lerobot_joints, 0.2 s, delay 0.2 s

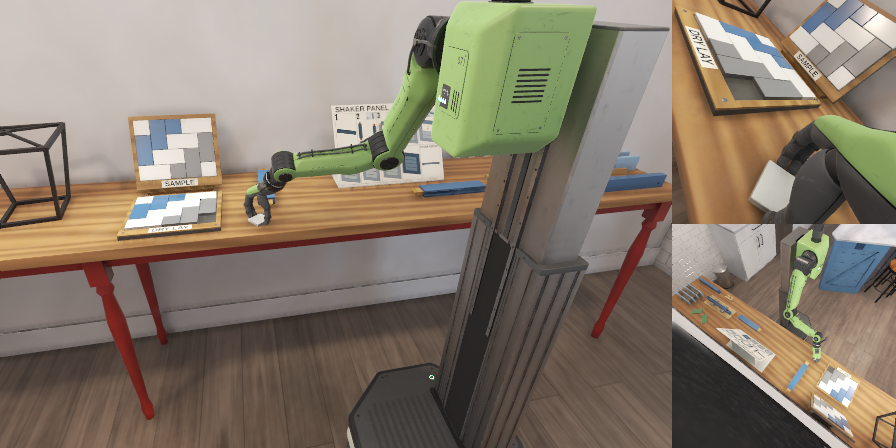R joints 2 31 84 -64 58, 470 -448 15, 2 0 -100, 60 -80 1, 50, tips 15 14 124, 24 79 125, 6 79 125, -10 40 66. Torso joints 797. Base. Camera 485 650 628, -20 -84 -51, -98 22 2
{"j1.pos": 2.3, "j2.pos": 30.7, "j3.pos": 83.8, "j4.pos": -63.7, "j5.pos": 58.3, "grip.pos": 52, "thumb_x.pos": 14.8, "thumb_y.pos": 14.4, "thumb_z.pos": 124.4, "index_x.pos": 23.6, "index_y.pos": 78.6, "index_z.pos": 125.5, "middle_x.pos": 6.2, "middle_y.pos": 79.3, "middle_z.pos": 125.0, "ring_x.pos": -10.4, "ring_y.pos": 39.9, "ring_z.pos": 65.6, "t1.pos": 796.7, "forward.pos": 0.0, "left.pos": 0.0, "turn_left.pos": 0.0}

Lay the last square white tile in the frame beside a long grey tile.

{"j1.pos": 2.5, "j2.pos": 30.6, "j3.pos": 83.0, "j4.pos": -63.1, "j5.pos": 58.1, "grip.pos": 33, "thumb_x.pos": 16.4, "thumb_y.pos": 29.0, "thumb_z.pos": 122.5, "index_x.pos": 22.8, "index_y.pos": 73.0, "index_z.pos": 124.7, "middle_x.pos": 6.3, "middle_y.pos": 74.9, "middle_z.pos": 124.4, "ring_x.pos": -10.4, "ring_y.pos": 39.9, "ring_z.pos": 62.6, "t1.pos": 796.6, "forward.pos": 0.1, "left.pos": 0.0, "turn_left.pos": 0.0}
